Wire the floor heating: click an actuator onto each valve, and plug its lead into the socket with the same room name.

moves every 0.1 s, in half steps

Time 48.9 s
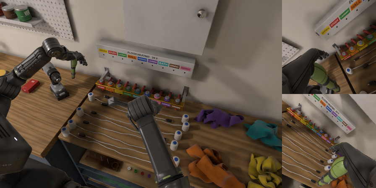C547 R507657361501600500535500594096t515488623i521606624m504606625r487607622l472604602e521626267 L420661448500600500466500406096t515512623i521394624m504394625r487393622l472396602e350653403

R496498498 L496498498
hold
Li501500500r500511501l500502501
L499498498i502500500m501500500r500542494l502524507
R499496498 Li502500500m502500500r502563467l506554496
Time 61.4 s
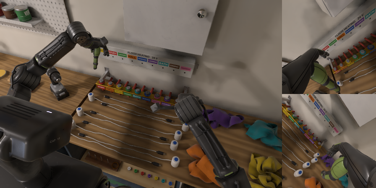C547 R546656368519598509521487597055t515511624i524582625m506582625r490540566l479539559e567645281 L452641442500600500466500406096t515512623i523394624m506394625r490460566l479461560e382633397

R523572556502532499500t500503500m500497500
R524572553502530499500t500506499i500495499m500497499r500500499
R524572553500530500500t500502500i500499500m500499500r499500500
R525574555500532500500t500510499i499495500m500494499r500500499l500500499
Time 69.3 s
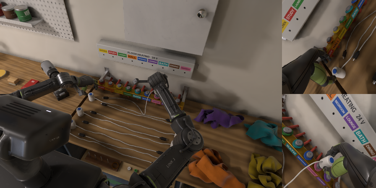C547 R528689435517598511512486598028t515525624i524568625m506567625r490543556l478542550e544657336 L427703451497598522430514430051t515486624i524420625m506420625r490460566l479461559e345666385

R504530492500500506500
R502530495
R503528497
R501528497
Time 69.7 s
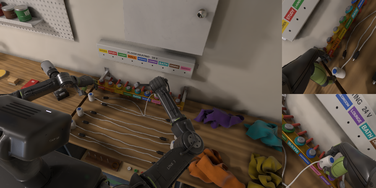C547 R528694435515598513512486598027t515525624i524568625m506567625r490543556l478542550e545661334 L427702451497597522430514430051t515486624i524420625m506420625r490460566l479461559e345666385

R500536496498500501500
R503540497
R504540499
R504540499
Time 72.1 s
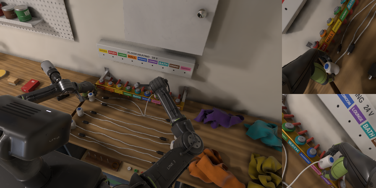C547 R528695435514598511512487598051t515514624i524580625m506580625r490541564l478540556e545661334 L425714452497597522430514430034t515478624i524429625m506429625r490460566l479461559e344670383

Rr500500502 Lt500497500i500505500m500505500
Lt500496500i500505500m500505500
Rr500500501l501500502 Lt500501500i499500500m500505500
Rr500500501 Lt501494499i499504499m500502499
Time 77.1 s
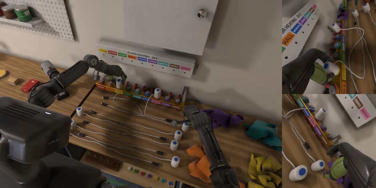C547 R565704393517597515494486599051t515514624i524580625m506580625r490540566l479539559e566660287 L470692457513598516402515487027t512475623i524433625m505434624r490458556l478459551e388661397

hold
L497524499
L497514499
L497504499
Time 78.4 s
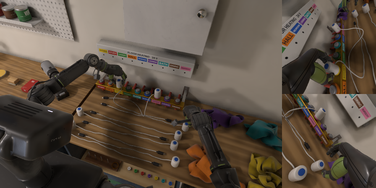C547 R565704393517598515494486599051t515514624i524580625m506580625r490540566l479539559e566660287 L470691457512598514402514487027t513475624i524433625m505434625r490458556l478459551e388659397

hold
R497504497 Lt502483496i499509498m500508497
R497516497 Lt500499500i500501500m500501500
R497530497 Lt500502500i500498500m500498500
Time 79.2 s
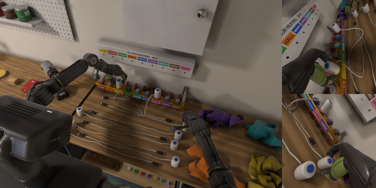C547 R565716393517598514494486599046t515516624i524577626m506577625r490540566l479539559e565663287 L469691457512598514402514487049t514485624i524421625m506421625r490459559l478460552e387659397

R497514499t500505500i500495500m500495500 Li500497500m501496500r500501506
R497504499t500504500i500495500m500495500 Lr500501505l500501503
Rt500504500i500495500m500495500 Li500501500r500501505l500500502
Ri500495500m500495500 Lt500500501m500501500r500500502l500500502
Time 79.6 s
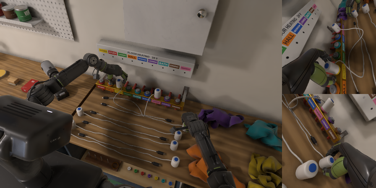C547 R565717393517598515494486599035t515521624i524571626m506571625r490540566l479539559e565664287 L469691457512598514402514487052t515487624i524420625m506420625r490460565l478461557e387659397

Rt500504500i500494500m500495500 Lr500500502
Ri500494500m500495500 Ll500500502
Rt501500500i500499500m501500500
Rt501512497i499495498m500496498r500500499l500500499
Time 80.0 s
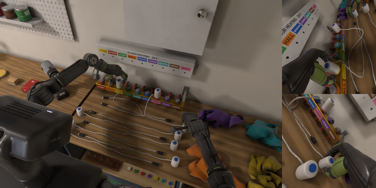C547 R565717393517598515494486599032t515521624i524568626m506568625r490540566l479539559e565664287 L469691457512598514402514487051t515486625i524420625m506420625r490460566l478461559e387659397

Rt502524494i498490497m500491496r500500497l500500497
Rt503531490i498485495m499486494
Rr500500497l501500497
Rt503530490i498483495m499485495r500500497l501501498
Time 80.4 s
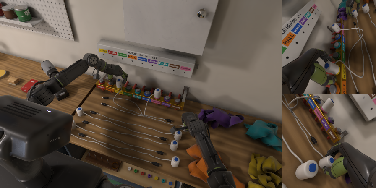C547 R565717393517598515494486599028t515525624i524567625m506567624r490540562l479540556e565664287 L470691457512598514402514487051t515486625i524420625m506420625r490460566l478461559e387659397

Rl501501498
Rr500500497l500500498 L497498499
L497500499
Rr500501497l500500498
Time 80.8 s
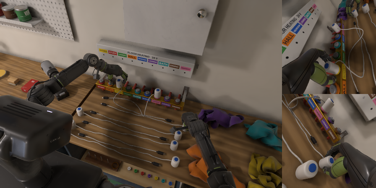C547 R565717393517598515494486599027t515524624i524567625m505566625r490540559l479540553e565664287 L470691457512598514402514487051t515486625i524420625m506420625r490460566l478461559e388659397

hold
hold
R497482499r500501498l500501499 L497486499
R497464499 L497474497
R496440501502496499500 L493460492
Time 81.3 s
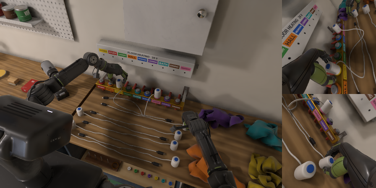C547 R565714393517598514494486599027t515524624i524567625m505566625r490542557l478541552e565663287 L470689457512598514402514487051t515486625i524420625m506420625r490460566l478461559e388658397

R493426505500492500500t503531489r499501499l500501499 L484452485
R488428513500484500500 L471452468500498500500
R482438521500476500500 L457458452497496499500
R479450529500468500500 L444464442492492496500
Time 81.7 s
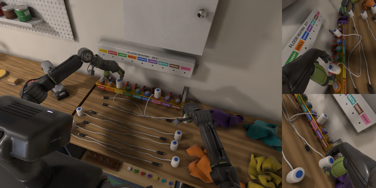C547 R563700396515598516483486598027t515524624i524567625m505566625r490543556l478542551e565660290 L464679451512598514402514486051t515486625i524420625m506420625r490460566l478461559e378656397

R478456534502464499500 L439466439486486490500
R479462536502462499500 L439464446476476488500e419496483
R479462536501462497500 L440460452470468483500
R479462536501462497500 L441458456467464480500
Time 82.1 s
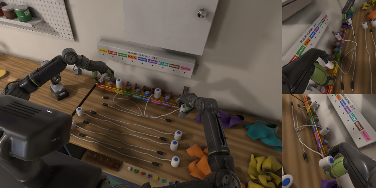C547 R559692404509598520457486589027t515524624i524567625m505566625r490543556l478542551e563659300 L452671439519598503408519467051t515486625i524420625m506420625r490460566l478461559e360656394

R480464537501464497500 L439458457465464481500
R486470542500470500500 L440458458465464481500
R490480547500476500500 L440458458465464481500
R497492555501486497500e466484575 L439458457465464481500
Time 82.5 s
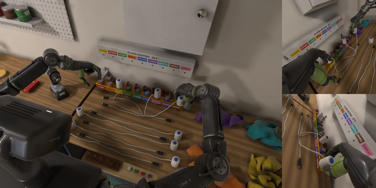C547 R555686414504598522437486576027t515524624i524567625m505566625r490543556l478542551e558658315 L439662429535592486424520438051t515486625i524420625m506420625r490460566l478461559e344655386

R502500557501494497500e461484574 L441458456467464480500
R503502544e467486559 L441458456467462480500
R504504528 L441458456466464483500
R504502511 L445462456468466482500
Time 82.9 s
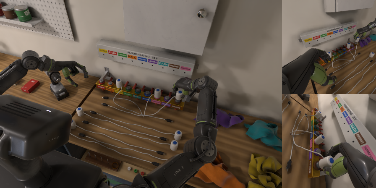C547 R556687424504598522435486574027t515524624i524567625m505566625r490543556l478542551e551655327 L427653420554581477447511416051t515486625i524420625m506420625r490460566l478461559e329652375

L450464459470468483500
L463472469479476489500
L475480479486486492500
L490492491492494496500
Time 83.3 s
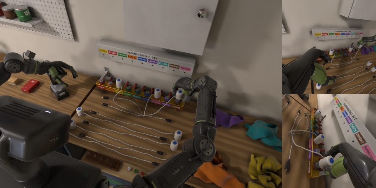C547 R556687424504597522435486574027t515524624i524567625m505566625r490543556l478542551e551655327 L419647413566571476464501407051t515486625i524420625m506420625r490460566l478461559e320649365

R500498500
L501498497500500500500
hold
hold
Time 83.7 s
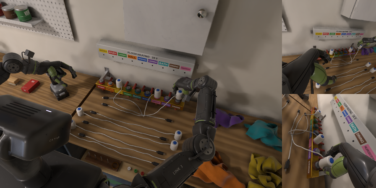C547 R556687425504597522435486574027t515524624i524567625m505566625r490543556l478542551e551655328 L419647413566571475465500406051t515486625i524420625m506420625r490460566l478461559e320649365

hold
hold
R500498496
L504498499
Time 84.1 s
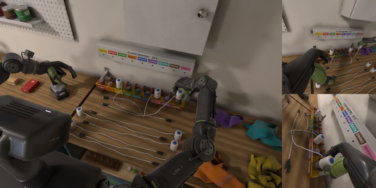C547 R556687424504597522435486574027t515524624i524567625m505566625r490543556l478542551e551655328 L419647413566571475465500406051t515486625i524420625m506420625r490460566l478461559e320649365

R500498496
hold
L499498496
hold
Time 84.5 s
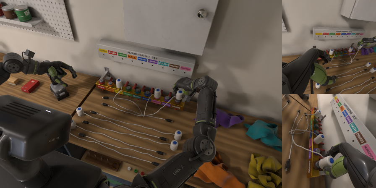C547 R556687424504597522435486574027t515524624i524567625m505566625r490543556l478542551e551655327 L419647413566571475465500406051t515486625i524420625m506420625r490460566l478461559e320649365

R499500498498500501500
R499508498
R497516499498500501500
R497526497496500501500
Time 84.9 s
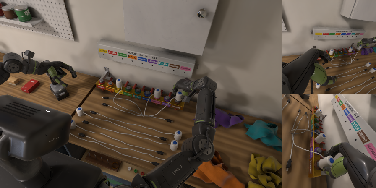C547 R556690424504598520435487575027t515524624i524567625m505566625r490543556l478542551e551655328 L419647413566571475465500406051t515486625i524420625m506420625r490460566l478461559e320649365

R497528499
R499528498
R499528498
R500534496498500501500
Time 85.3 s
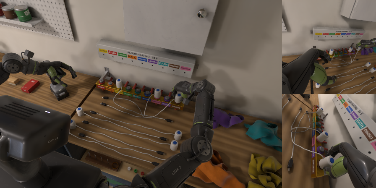C547 R556694424503598521435486575027t514524624i524567625m505566625r490543556l478542551e550658328 L419647412566571475465500406051t515486625i524420625m506420625r490460566l478461559e320649365

R501538497
R502540499
R501536497
hold
R501530497
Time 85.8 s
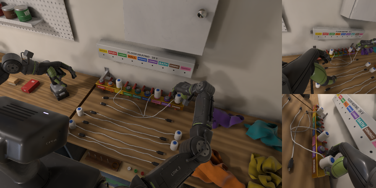C547 R556695424503598521435486575027t513525624i524567625m505567625r490543556l478542551e549658329 L419647412566571475465500406051t515486625i524420625m506420625r490460566l478461559e321649366

R501520497
R501510497
R501500497
R501496497
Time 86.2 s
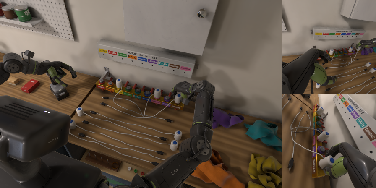C547 R556695424503598519435487575027t514525624i524567625m505567625r490543556l478542551e549658329 L419647413566571475465500406051t515486625i524420625m506420625r490460566l478461559e320649365

hold
hold
Rt503523494i498488497m500489496
Rt501508499i499496499m500496499
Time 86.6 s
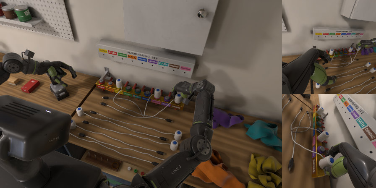C547 R556695424503598519435488575028t514524624i525567626m505567625r490543556l478542551e550658329 L419647413566571475465500406051t515486625i524420625m506420625r490460566l478461559e320649365

Rt500499500i500501500m500501500
Rt500497500i500503500m500503500
R500500496t500496500i500505500m500505500
Rt501489500i499513500m500512500r500500503l500498504
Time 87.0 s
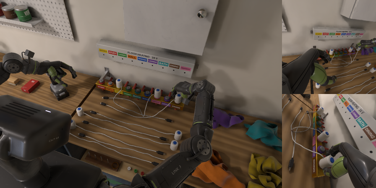C547 R556695424503598519435488575036t514520624i525572626m505572626r490543556l478542551e550658329 L419647413566571475465500406051t515486625i524420625m506420625r490460566l478461559e320649365

Rt501491500i499510500r500499504l500499503
Rt501495500m501506500r500498507l501498506
Ri500501500r500499504l500500503
R499498498r500501503l500500503
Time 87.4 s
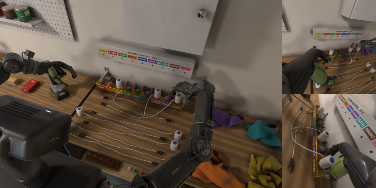C547 R556695424503598519435487575052t515513624i524580626m506580626r490541563l478540557e550658329 L419647413566571475465500406051t515486625i524420625m506420625r490460566l478461559e320649365

Rr500500502l500500502
Rr500500502
hold
Rr500500501l501500501
Rr500499501
hold
R499496498r500499501l500499501
R499486498
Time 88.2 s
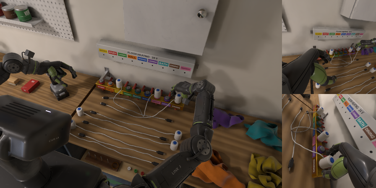C547 R556695424503598519435487575052t515513624i524580626m506580626r490540566l478539560e550658329 L419647413566571475465500406051t515486625i524420625m506420625r490460566l478461559e320649365

R500472494
R499456485
R499448475e518478480
R498454449e535486451
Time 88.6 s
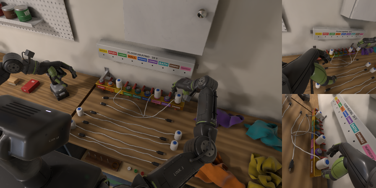C547 R556686421503598519435487575052t515513624i524580626m506580626r490540566l478539560e552655326 L419647413566571475465500406051t515486625i524420625m506420625r490460566l478461559e320649365

R497468424500504500500
R497492412500516500500
R495514412501530502500
R492534420501542502500
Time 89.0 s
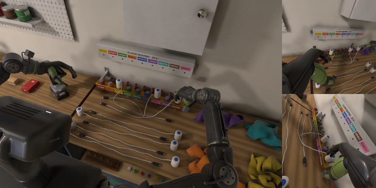C547 R555686403507598519448487585052t515513624i524580626m506580626r490540566l478539560e563656305 L419647412566571475465500406051t515486625i524420625m506420625r490460566l478461559e320649365

R489546430500550500500
R488550432500554500500
R488550432501552502500
R489552436501540502500
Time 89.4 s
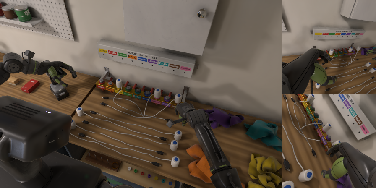C547 R553697388515598516484487598052t515513624i524580626m506580626r490540566l478539560e566657285 L419647413566571475465500406051t515486625i524420625m506420625r490460566l478461559e320649366

R491550441501528502500
R494538455500516500500
R496526472500506500500
R499514485
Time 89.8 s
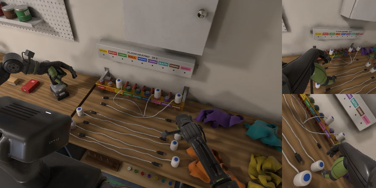C547 R552705380516598515494486599052t515513624i524580626m506580626r490540566l478539560e566657276 L419647413566571475465500406051t515486625i524420625m506420625r490460566l478461559e321649366

hold
hold
hold
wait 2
R498496501
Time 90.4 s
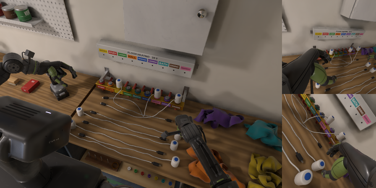C547 R552705380516598515494486599052t515513624i524580626m506580626r490540566l478539560e566657275 L419647413566571475465500406051t515486625i524420625m506420625r490460566l478461559e321649366

hold
hold
hold
R499506498
R499516496500502500500
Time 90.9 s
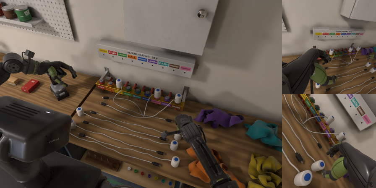C547 R552705380516598515494486599052t515513624i524580626m506580626r490540566l478539560e566657275 L419647413566571475465500406051t515486625i524420625m506420625r490460566l478461559e321649366

R500530496
R500538496
R501540497
R499536498t500505500i500495500m500495500
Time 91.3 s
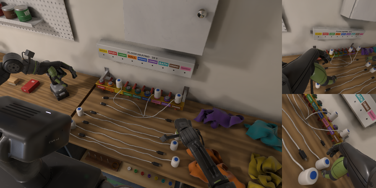C547 R552712379516598514494486599052t515513624i524580626m506580626r490540566l478539560e566659276 L419647413566571475465500406051t515486625i524420625m506420625r490460566l478461559e321649366

R499526498
R499516498t500505500i500495500m500494500
Rt500504500i500494500m500494500
Rt500504500i500494500m500494500
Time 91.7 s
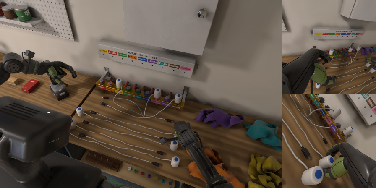C547 R552717379516598515494486599039t515519624i524574626m506573626r490540566l478539560e566660276 L419647413566571475465500406051t515486625i524420625m506420625r490460566l478461559e321649366

R499498498t500504500i500494500m500494500
Rt500504500i500493500m500494500
Rt500504500i500493500m500494500
Rt500505499i499496499m500497499
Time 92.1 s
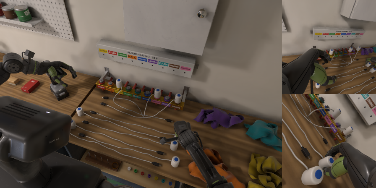C547 R552717379516598515494486599031t515521625i524567626m506567626r490540566l478539560e566660276 L419647413566571475465500406051t515486625i524420625m506420625r490460566l478461559e321649366

Rt502518495i498492497m500493496r500501498l501501498
Rt503530490i498488495m499489494r500500497
Rt503531489i498485495m499487494r500500497l501501497
Rt503531490i498483495m499486495r500500497
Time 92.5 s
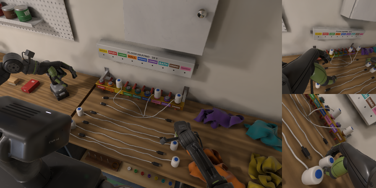C547 R553717379516598514494486599027t515524624i524567625m506566625r490540563l479540558e566660276 L419647413566571475465500406051t515486625i524420625m506420625r490460566l478461559e321649366

R499494498t503530490r500500497l501500498 L499500498
R499482498r500500497l500500498 L498510501505502507500
R497466499r500500497l500500498 L498526501511506513500
R494444502 L497548503521512522500
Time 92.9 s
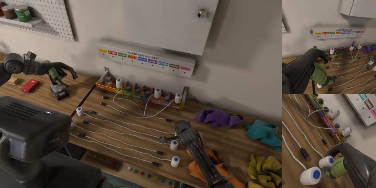C547 R552714379516598515494486599027t515524624i524567625m505565625r490540560l479540555e566659276 L419650413562575477463502407051t515486625i524420625m506420625r490460566l478461559e321650366

R488430509500496500500r500501497l500501498e503480509 L496568508529514532500
R471434526500488500500 L496578508533516537500
R453446545499482498500 L496584508534518539500e507506508
R439458561500476500500r500501498l500501498 L497586510534518541500e508508510
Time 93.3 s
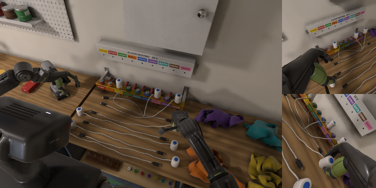C547 R547701385515598516487486598027t515524624i524567625m505565625r490541557l478541553e566657282 L417668416538592490451511414051t515486625i524420625m506420625r490460566l478461559e322651367

R432468570502474499500 L498586507534518541500
R427472574502472499500 L496586506534516539500
R425470573502472499500r499502499 L496584506533516537500
R427470572502472499500 L495582508529514532500
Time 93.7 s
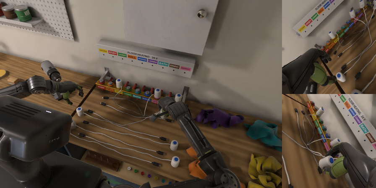C547 R531695402512598519467486593027t515524624i524567625m505565625r490542556l478542551e563660301 L416687419509599511436514424051t515486625i524420625m506420625r490460566l478461559e324655370

R428472571500472500500 L493576511522510524500
R429472573500472500500 L493558509514506514500
R429472573502472499500 L494536507
R429472573503472501500e449488585 L497516503
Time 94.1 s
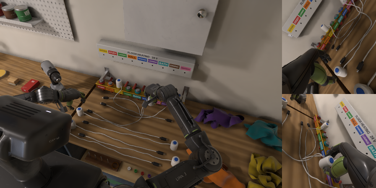C547 R515690419508598520447487584027t515524624i524567625m505565625r489543555l478542551e554659322 L414701422498598522431514429051t515486625i524420625m506420625r490460566l478461559e325659370

R435476571502476499500e443482583 L498502501500500500500
R447484569502482499500
R459492567502488499500
R472498564503494501500
